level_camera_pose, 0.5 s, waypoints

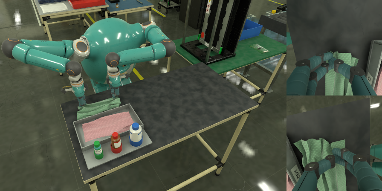R -314 765 802, -1 100 3, -32 -3 95, 0, tips 0 6 141, 12 4 145, -12 11 143. L -145 763 875, -1 100 2, 39 2 -92, 0, tips 0 -4 142, 12 -11 144, -12 -2 146. Base. Camera 798, 1 66 76, 100 -1 0
R421691451499600503468497595000t500500500i500500500m500500500 L464691469499600502539502408000t500500500i500500500m500500500 B500500500

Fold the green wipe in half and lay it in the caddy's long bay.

R421686451t500507496i500489495m500497499 L464685469499600502539502408000t500491495i500505499m500511495
